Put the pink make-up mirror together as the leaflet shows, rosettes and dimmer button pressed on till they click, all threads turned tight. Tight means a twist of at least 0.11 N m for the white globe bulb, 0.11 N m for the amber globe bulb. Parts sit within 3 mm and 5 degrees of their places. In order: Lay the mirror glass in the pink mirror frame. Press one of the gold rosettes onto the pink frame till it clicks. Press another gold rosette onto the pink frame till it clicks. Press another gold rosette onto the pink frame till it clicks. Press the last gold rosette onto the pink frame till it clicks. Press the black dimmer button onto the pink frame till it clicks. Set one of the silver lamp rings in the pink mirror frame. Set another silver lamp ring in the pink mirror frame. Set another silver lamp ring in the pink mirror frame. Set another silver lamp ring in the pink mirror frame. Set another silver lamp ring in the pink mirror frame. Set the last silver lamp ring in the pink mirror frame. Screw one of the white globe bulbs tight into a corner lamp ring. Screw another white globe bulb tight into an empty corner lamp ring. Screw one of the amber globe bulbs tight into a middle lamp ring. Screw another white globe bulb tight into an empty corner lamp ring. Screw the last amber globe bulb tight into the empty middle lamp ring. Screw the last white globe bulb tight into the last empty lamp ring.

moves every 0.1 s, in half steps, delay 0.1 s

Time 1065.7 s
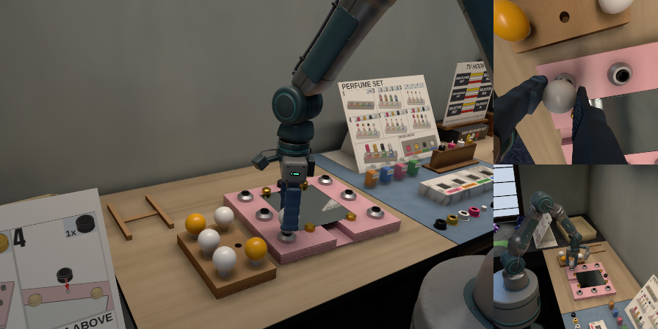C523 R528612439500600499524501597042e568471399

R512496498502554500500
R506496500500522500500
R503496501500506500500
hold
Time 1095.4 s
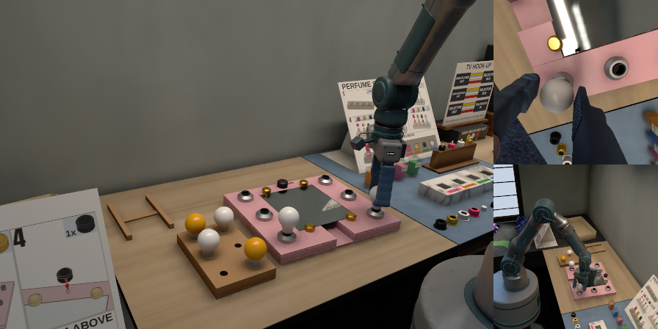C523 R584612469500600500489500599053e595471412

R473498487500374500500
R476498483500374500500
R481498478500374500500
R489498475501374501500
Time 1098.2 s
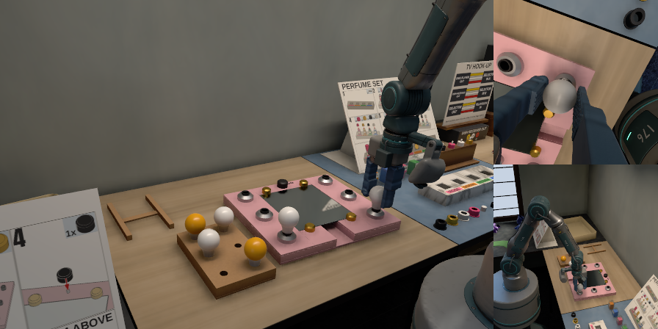C523 R586612457501600501531500405042e596467406

R476498496499626504500
R478498502500624502500
R479498507500624502500
R481496511501624502500
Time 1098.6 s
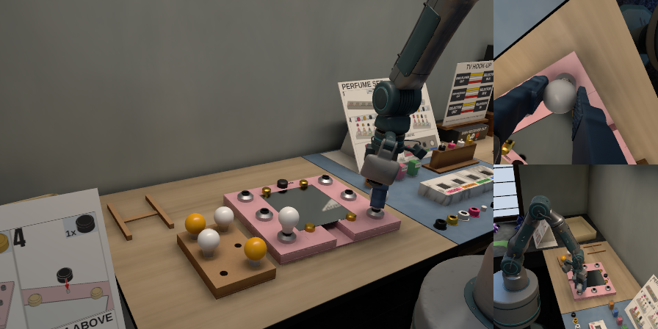C523 R582612458502600500446501416042e594468407

R484496515502624503500
R489496517501624501500
R493496519501624503500
R499496521501624503500
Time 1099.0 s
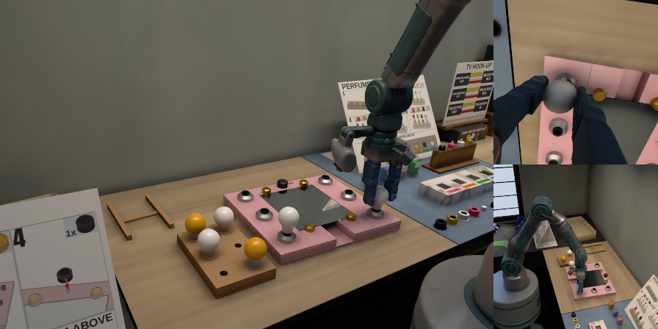C523 R579612462501600499401500488042e593469409

R504496521502626500500
R508496519502626500500
R512496517502624499500
R516496514502624499500
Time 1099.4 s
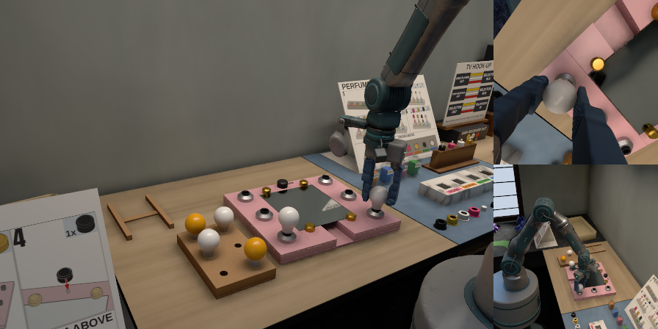C523 R581612466500600499428501569042e594471412

R520496509501624499500
R523496506501624498500
R522496500501616498500
R519496497500602498500
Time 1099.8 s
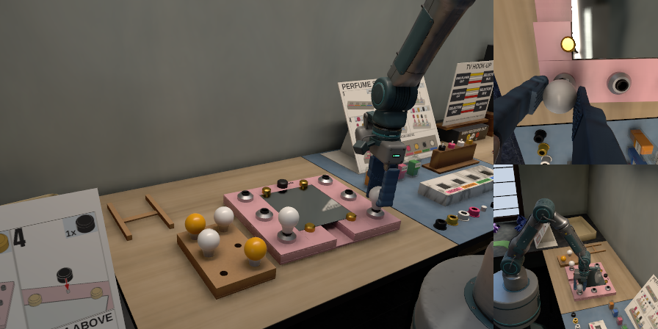C523 R585612468500600500513500599041e596471412

R516496493500592498500
R515496493500590500490
R515496488500590500490
R513496486500590500500
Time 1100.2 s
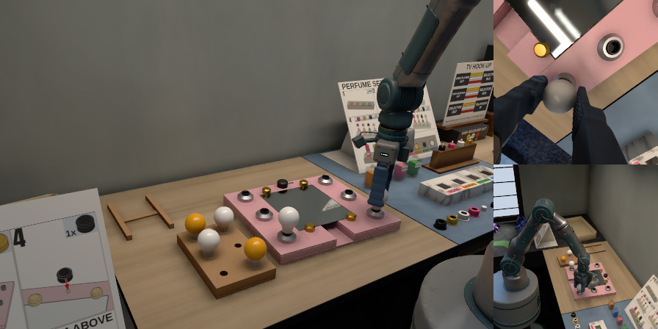C523 R588612466500600500562501579042e597470411

R507496489502570499500
R504496496501538499500
hold
R500496500500506500500
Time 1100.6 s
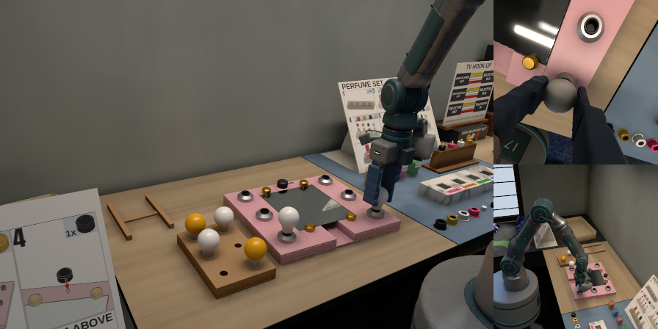C523 R589612465500600500582500557041e598470411

hold
R500496500
hold
hold
R502496501502504501514
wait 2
R501498498
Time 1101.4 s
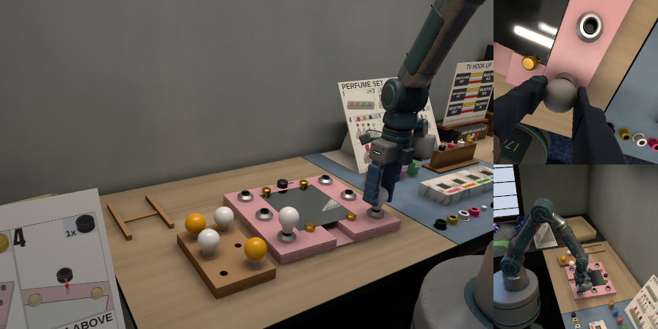C523 R589612466500600500583500556055e598470411

hold
hold
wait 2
R499466497
R499432497
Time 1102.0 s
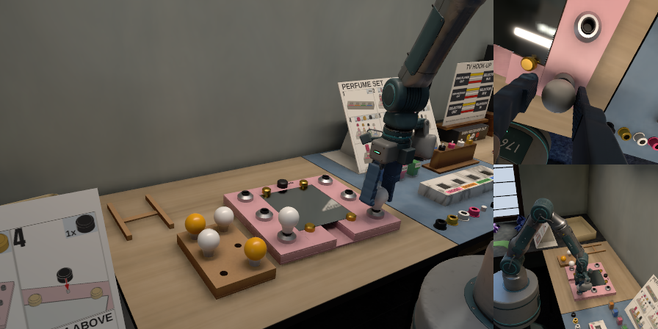C523 R589611466500600500583500555055e598469409

R496410495500496500500
R489414491500492500506
R471428483500478500500
R453446469498462499500
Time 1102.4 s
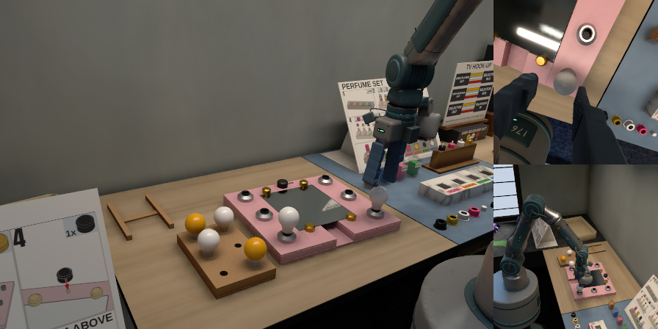C523 R588595465500600501581500559055e599463396

R429468455498444499500
R411486443500430500500
R402496438499422501500
R399498436498420501500
